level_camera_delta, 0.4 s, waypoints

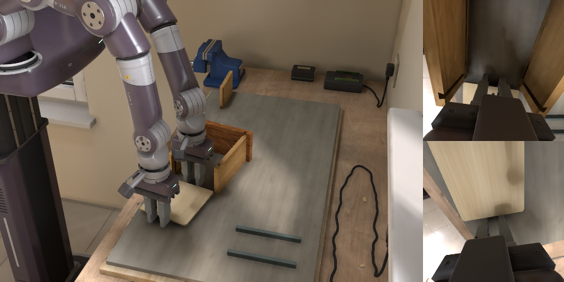R -128 794 926, 0 100 -1, 89 -1 -46, 24. L -50 794 1078, 1 100 2, 89 0 -46, 24. Base. Camera 846, 0 53 85, 100 1 0

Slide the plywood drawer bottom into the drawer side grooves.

R509500516501500499500 L506499509498500500500 B500500500
